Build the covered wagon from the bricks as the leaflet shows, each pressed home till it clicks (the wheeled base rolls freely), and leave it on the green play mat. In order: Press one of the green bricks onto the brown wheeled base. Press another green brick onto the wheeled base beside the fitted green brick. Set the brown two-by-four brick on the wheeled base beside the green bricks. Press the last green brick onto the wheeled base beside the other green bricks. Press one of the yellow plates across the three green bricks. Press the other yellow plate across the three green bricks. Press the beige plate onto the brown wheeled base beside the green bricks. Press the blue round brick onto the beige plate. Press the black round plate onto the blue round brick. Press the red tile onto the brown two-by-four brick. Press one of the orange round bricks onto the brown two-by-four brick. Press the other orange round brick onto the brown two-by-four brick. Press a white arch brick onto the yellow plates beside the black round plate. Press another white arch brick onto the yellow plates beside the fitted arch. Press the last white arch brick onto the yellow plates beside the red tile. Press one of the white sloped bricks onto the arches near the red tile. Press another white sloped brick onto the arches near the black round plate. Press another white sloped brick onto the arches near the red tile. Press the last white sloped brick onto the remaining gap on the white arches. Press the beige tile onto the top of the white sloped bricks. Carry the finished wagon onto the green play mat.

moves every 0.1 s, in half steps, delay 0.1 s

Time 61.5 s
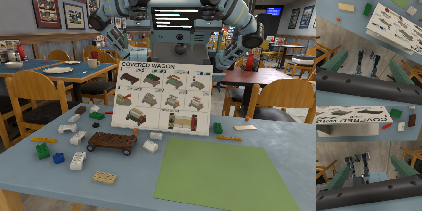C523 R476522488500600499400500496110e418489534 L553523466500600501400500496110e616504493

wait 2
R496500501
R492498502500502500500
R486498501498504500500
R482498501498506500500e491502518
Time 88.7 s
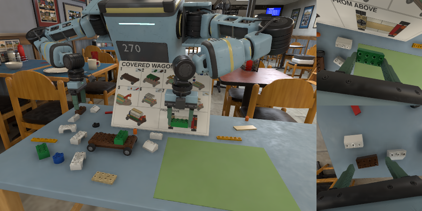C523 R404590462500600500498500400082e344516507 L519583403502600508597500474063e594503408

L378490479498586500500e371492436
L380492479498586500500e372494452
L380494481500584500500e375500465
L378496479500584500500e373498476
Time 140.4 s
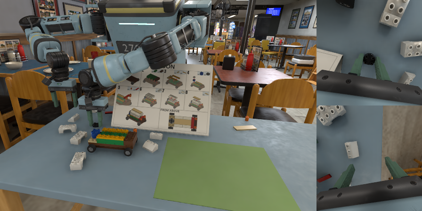C523 R391587451500600500400500502081e342502502 L434599430500600500400500509030e502515405

L515458460
L523452439500502500500
L527448421
L530452413500502500500
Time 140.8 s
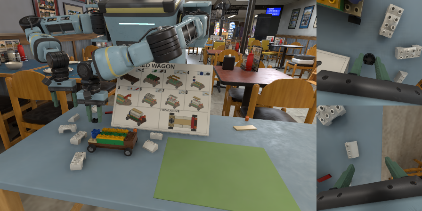C523 R391587451500600500400500502081e342502502 L437589420500600500401500510030e509508399

L533460410
L531474417500502500500
L526488426
L519500441500502498500
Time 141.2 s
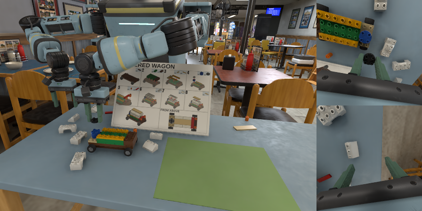C523 R391587451500600500400500502081e342502502 L443583403499600500401499511030e517505395

L513508461
L508508480498502500500
hold
hold
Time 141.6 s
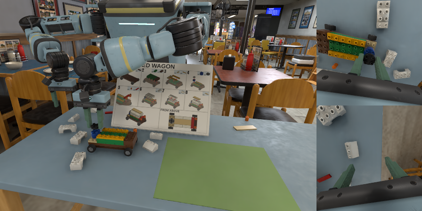C523 R391587451500600500400500502081e342502502 L446583394500600500401500513030e520505394

hold
L498504498502502500500
L499510496
L500512498
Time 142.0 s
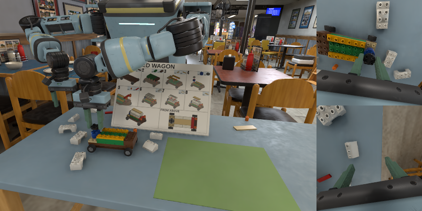C523 R391587451500600500400500502081e342502502 L446584394500600501401500513030e520506395

L500510498
L500508498
L500504498
L499502496
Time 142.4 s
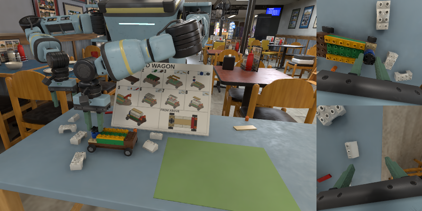C523 R391587451500600500400500502081e342502502 L446586393500600500401500514030e520506395

hold
hold
L502502502
L500508502
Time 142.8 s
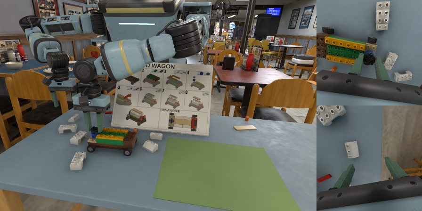C523 R391587451500600500400500502081e342502502 L446586393500600500401500514030e520507395

L500514502
L500518502
R500500500 L502520502
L502516502
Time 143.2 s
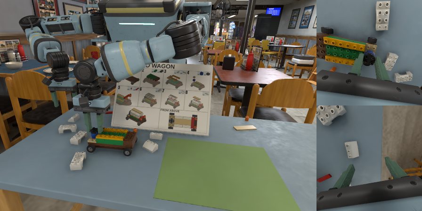C523 R392587451500600500400500502081e342502502 L446587393500600500401500514030e519507395

hold
hold
hold
L502510502
L502502502502500500516
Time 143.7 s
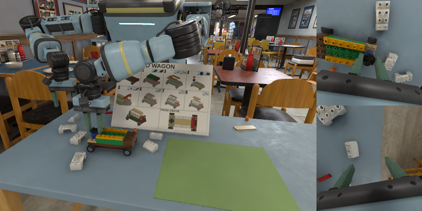C523 R392587451500600500400500502081e342502502 L446587393500600500401500514030e519507395

hold
hold
hold
L500498502
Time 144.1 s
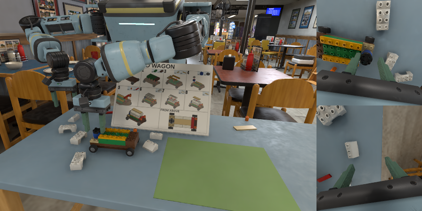C523 R392587451500600500400500502081e342502502 L446587393500600501401500514046e520507395

L500482502
L506466501500500500486
L535470503e534472487
L571488507
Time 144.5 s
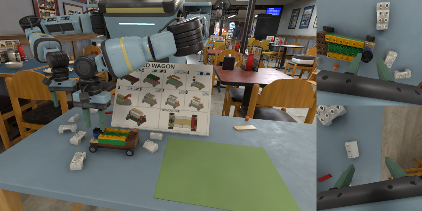C523 R391587451500600500400500502081e342502502 L447582394500600501401500514033e521505394

L605498508500500500500
L627498512
L635498514
L637500514
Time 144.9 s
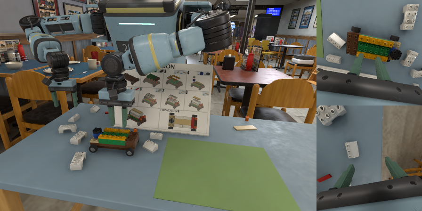C523 R392587451500600500400500502081e342502502 L471581395500600500401500514032e540501391

L635502512e628482518
L635502512
L637504514
L635504514
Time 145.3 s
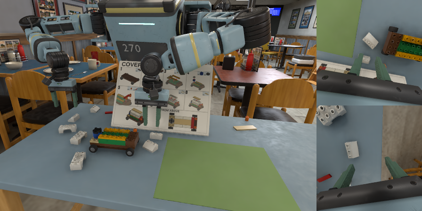C523 R391587451500600500400500502081e342502502 L500581398499600500401499514032e568498394

L635504514
L635506512e622492584
L635508512e613494596
L637508514500500498500e607498611
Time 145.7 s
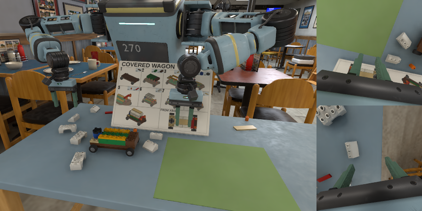C523 R392587451500600500400500502081e342502502 L533583401499600501401499514032e603496415

L635512514e595506622
L633512513e580506627
L620514511e560506617
L604514510
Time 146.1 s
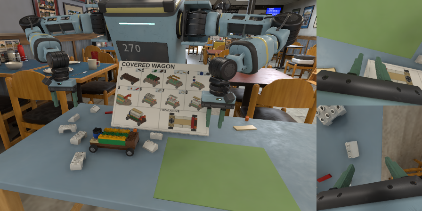C523 R392587451500600500400500502081e342502502 L558585404500600500401499514032e617497435

L579514507
L556510505
L529506502
L510502500
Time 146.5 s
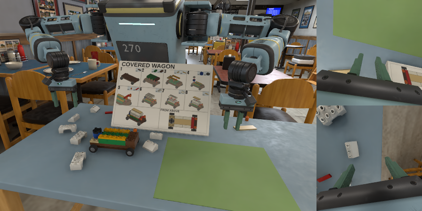C523 R392587451500600500400500502081e342502502 L573587405500600500401500514032e624498451

hold
hold
hold
R500502502e502496498 L500502500e500498500
R500504502e503490495 Le499490494
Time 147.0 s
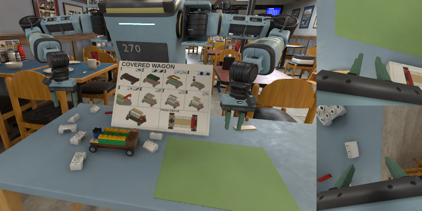C523 R392587451500600500400500502081e342502502 L573587405500600500401500514032e624498452

Re505484493 L500502500e495478487
Re506480491 Le494470481
R500502500e508476490 Le491464477
Re512472489 Le490460471
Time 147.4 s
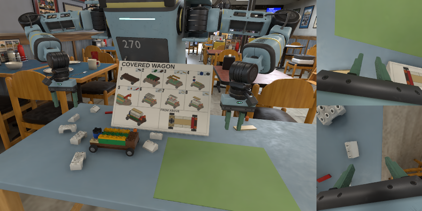C523 R391587451500600500400500502081e343498500 L573587405500600500401500514032e623492448

Re514470487 Le488456468
R500502502e516470489 Le486456468
Re514472489 L500500500e484460471
R500500502e515476491 Le485468476
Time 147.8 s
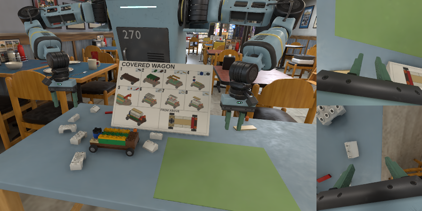C523 R391587451500600500400500502081e345492498 L573587405500600500401500514032e621485443

R500498500e511482496 L498498498e488476482
R500496498e508486498 L498498500e492482489
Le497492496
R500498500
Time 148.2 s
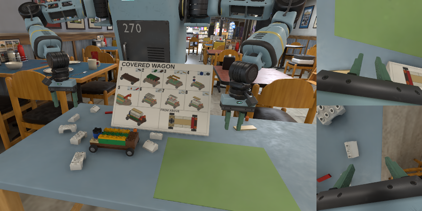C523 R391587451500600500400500502081e348488497 L573587405500600500401500514032e618479439

hold
hold
hold
B500500501
B500500509
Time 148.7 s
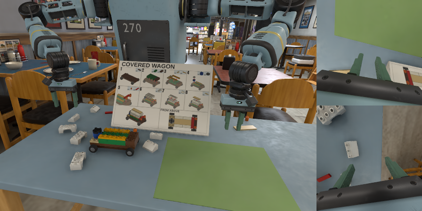C523 R391587451500600500400500502081e348488497 L573587405500600500401500514032e618479439

B500500525
B501499543
B501499556
B501499560
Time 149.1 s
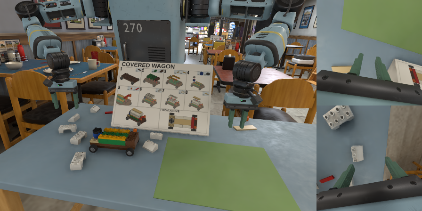C523 R397587443500600500400500493081e350488481 L582587413500600500400500505032e625479454

B501500555
B500500543
B500500525
hold
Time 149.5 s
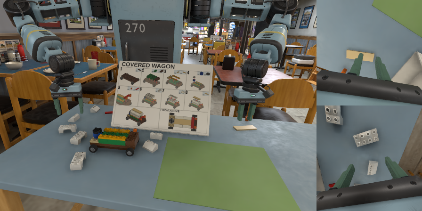C523 R407587430500600500402500480081e354488465 L594587427500600500400500491032e630479470

hold
hold
hold
hold
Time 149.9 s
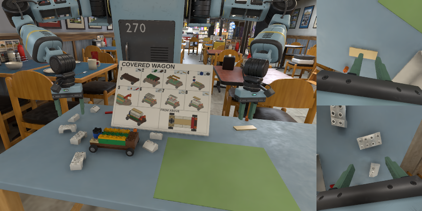C523 R408587429500600500402500478081e354488463 L595587428500600500401500490032e630479472

R512498522498500500500 L516498531
R525498546496500499500 L535498563
R537500576493500497500 L552506590
R545504597491500498500e493512516 L556514597500502500500e512484591
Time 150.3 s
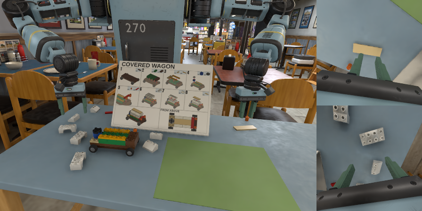C523 R410587434500600499402500478081e354489464 L599587434500600501401500490032e632479480

R556508601491500498500e502536512 L546522581e505480556
R565510593491500498500 L536526560
R571512572493500497500 L520518531
R572506547493500497500 L505504507
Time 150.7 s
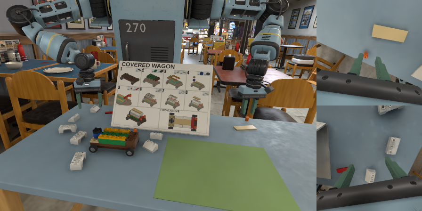C523 R422589454502600492402500478081e354497467 L608591451500600501400500490032e634477493

R564506524496500499500 L502502502500500500500
R547504509496500499500
R525502501
hold
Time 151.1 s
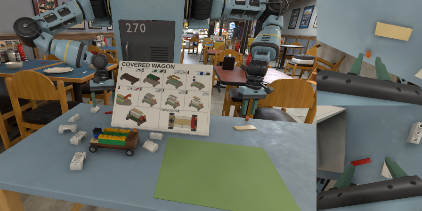C523 R435590461503599488402500478081e362507461 L609592452500600500400500491032e634476494

hold
hold
R511514502
R521528504
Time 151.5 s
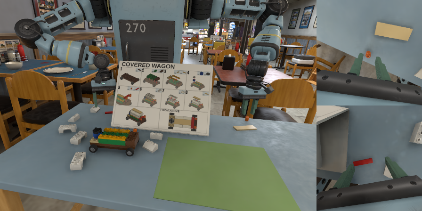C523 R437591461503599488402500478081e364509460 L609592452500600500400500491032e634476494

R527534505500502500500
R525530505
R515526503
R504520501
